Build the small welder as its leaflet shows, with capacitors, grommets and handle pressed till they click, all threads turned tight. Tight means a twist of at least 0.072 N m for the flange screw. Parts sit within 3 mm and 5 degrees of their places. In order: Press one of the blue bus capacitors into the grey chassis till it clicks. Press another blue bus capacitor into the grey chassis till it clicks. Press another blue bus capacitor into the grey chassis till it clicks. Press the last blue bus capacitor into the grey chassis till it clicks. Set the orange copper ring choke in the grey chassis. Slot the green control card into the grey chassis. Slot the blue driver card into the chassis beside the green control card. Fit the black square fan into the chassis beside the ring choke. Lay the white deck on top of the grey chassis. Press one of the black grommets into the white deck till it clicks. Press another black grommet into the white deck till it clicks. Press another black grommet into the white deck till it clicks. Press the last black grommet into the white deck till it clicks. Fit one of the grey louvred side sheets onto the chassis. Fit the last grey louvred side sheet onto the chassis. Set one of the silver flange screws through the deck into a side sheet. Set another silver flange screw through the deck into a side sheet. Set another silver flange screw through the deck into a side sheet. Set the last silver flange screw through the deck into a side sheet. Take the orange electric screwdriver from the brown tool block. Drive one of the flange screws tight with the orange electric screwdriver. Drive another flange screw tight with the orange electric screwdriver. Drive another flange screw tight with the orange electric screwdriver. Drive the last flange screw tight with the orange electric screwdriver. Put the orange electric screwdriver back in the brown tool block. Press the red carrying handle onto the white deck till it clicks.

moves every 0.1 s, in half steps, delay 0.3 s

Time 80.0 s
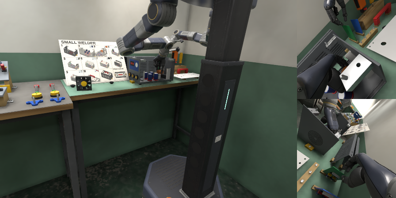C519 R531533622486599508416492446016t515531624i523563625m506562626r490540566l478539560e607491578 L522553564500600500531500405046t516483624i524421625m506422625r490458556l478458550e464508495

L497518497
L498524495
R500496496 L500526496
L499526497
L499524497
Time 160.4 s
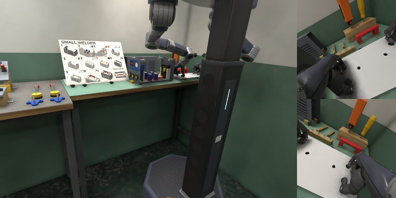C519 R605566610478597492447495584023t516520606i517573607m506544575r490540567l478539560e659510521 L564566584516597516555504417022t516479606i517427607m506456574r490460566l478461559e503499518

R499512497t500500501
Rt500504501i500496501 Lt500496501i500505501
Rt500504501 L501510498502500501500
Ri500495500 Lt500496501
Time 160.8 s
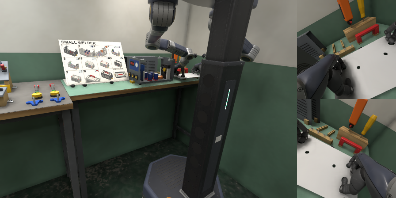C519 R605566610479597492447495584023t517521605i517573607m506544575r490540567l478539560e659510522 L564567584517597516555504417022t517479606i517427607m506456574r490460566l478461559e503500518

Rt500503501i501495500 Li501506500
Rt500503501i500499500 Li500501499
Rt499500501 Lt500500501i500502499
Rt500504499i501494497m500500498r500500498l500500498 Lt500495499i501507497m500500499r500500499l500500499
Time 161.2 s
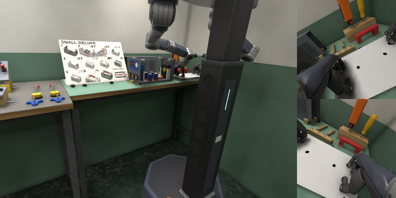C519 R605566610479597492447496584019t517523605i517569608m506544575r490540567l478539560e659510522 L564566584517597516555504417017t517476606i517432609m506456574r490460566l478461559e503500518

Rt500511497i502487494m500500497r500500497l501500497 Lt501488497i503513494m500500497r500500497l501500497
Rt501515495i503483491 Lt501484494i503518491
Rm500500497r500500497l501501497 Lm500500497r500500497
Rt501516495i504482491m500500497r500500497 Lt501483494i503519491m500500497r500500497l500500498
Rm500500497r500500497l501500498 Lm500500497l500500498
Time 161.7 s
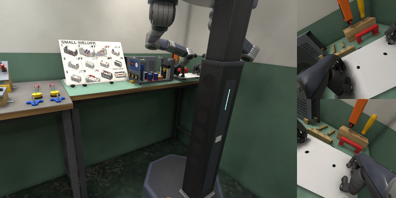C519 R605566610479597492447496584017t518525605i517569608m506544572r490540564l479539558e659510522 L564567584517597516555504417017t518476606i517432608m506456572r490460563l479461557e503500518

R497498497m500500497r500500497l500500498 L499500497i504519490m500500497r500500497l500499498
R495476496 L499480497
R493446495m500500497r500500497l500500498e514476501 L497448497m500500497r500499497l500499498e490474509
R492416493e520460504 L497416497e484458513
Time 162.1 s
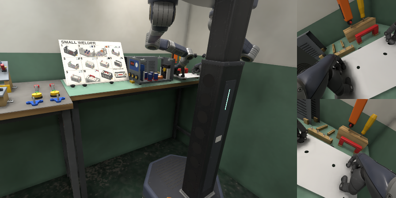C519 R605566610479597491447496585017t519525606i519569608m506544569r490540561l479540555e659510522 L564566584517597516555504417017t517476607i517432609m506456568r490460560l479460555e502500518

R491402490t500517493i501483491m500500497r500501498l500501498e520456508 L496400494t501482491m500500497l500499498e482456512
R490396492e519454512 L496396494r499499498l500499498e485454511
R486398492m500501497e517452516 L491396494e484454509
R482400491t501515493i502484492r499501499l500501499e515452517 L487398490i502518491m500499498r499499499e479456504
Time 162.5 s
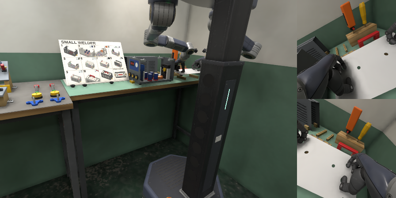C519 R604551610479597492447495585017t518525607i519568608m506544565r490540558l479540553e663503522 L563552584516597517556505417017t518476608i518433609m506456565r491459558l479459552e499493520

R468408483t501510495i502489495e510454517 L473406483e467458502
R453418472t501508496i501491496r500501499l500501499e508456518 L453414472e450462495
R435436463r500501499e504464521 L435432463498500499500r500498500e435472485
R423456456t501507497e499472525 L423456456e424484476
